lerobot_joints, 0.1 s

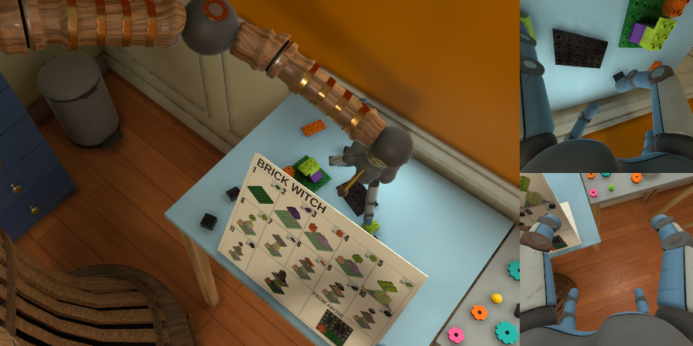R joints 26 16 0 122 19 -112 101, 646 -418 236, 49 9 -87, -36 -89 -29, 195, tips 0 -110 179, 109 0 179, 0 109 179, -109 0 179. L joints 9 76 -108 52 68 -83 39, 841 144 87, 9 43 -90, -98 20 0, 48, tips 0 34 163, 144 0 159, 0 -34 163, -146 0 157. Torso joints 425. Base. Camera 460 -470 1198, 10 50 -86, 97 -22 -2
{"right_j1.pos": 25.6, "right_j2.pos": 16.0, "right_j3.pos": -0.1, "right_j4.pos": 122.4, "right_j5.pos": 18.6, "right_j6.pos": -112.3, "right_j7.pos": 101.2, "right_grip.pos": 100, "right_thumb_x.pos": 0.0, "right_thumb_y.pos": -109.6, "right_thumb_z.pos": 178.9, "right_index_x.pos": 109.4, "right_index_y.pos": 0.0, "right_index_z.pos": 179.0, "right_middle_x.pos": 0.0, "right_middle_y.pos": 109.4, "right_middle_z.pos": 179.0, "right_ring_x.pos": -109.4, "right_ring_y.pos": 0.0, "right_ring_z.pos": 179.0, "left_j1.pos": 8.7, "left_j2.pos": 76.1, "left_j3.pos": -107.6, "left_j4.pos": 51.7, "left_j5.pos": 68.0, "left_j6.pos": -83.0, "left_j7.pos": 39.1, "left_grip.pos": 25, "left_thumb_x.pos": 0.0, "left_thumb_y.pos": 33.8, "left_thumb_z.pos": 162.7, "left_index_x.pos": 144.1, "left_index_y.pos": -0.4, "left_index_z.pos": 159.2, "left_middle_x.pos": 0.2, "left_middle_y.pos": -33.7, "left_middle_z.pos": 162.5, "left_ring_x.pos": -145.8, "left_ring_y.pos": 0.0, "left_ring_z.pos": 157.4, "t1.pos": 424.7, "forward.pos": 0.0, "left.pos": 0.0, "turn_left.pos": 0.0}

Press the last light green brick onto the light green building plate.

{"right_j1.pos": 25.6, "right_j2.pos": 15.9, "right_j3.pos": -0.1, "right_j4.pos": 122.4, "right_j5.pos": 18.6, "right_j6.pos": -112.3, "right_j7.pos": 101.2, "right_grip.pos": 100, "right_thumb_x.pos": 0.0, "right_thumb_y.pos": -109.6, "right_thumb_z.pos": 178.9, "right_index_x.pos": 109.4, "right_index_y.pos": 0.0, "right_index_z.pos": 179.0, "right_middle_x.pos": 0.0, "right_middle_y.pos": 109.4, "right_middle_z.pos": 179.0, "right_ring_x.pos": -109.4, "right_ring_y.pos": 0.0, "right_ring_z.pos": 179.0, "left_j1.pos": 9.1, "left_j2.pos": 77.0, "left_j3.pos": -107.2, "left_j4.pos": 53.3, "left_j5.pos": 67.8, "left_j6.pos": -84.2, "left_j7.pos": 39.8, "left_grip.pos": 24, "left_thumb_x.pos": 0.0, "left_thumb_y.pos": 33.3, "left_thumb_z.pos": 162.6, "left_index_x.pos": 148.9, "left_index_y.pos": -0.8, "left_index_z.pos": 154.6, "left_middle_x.pos": 0.2, "left_middle_y.pos": -33.8, "left_middle_z.pos": 162.5, "left_ring_x.pos": -145.8, "left_ring_y.pos": 0.0, "left_ring_z.pos": 157.3, "t1.pos": 424.7, "forward.pos": 0.0, "left.pos": 0.0, "turn_left.pos": 0.0}
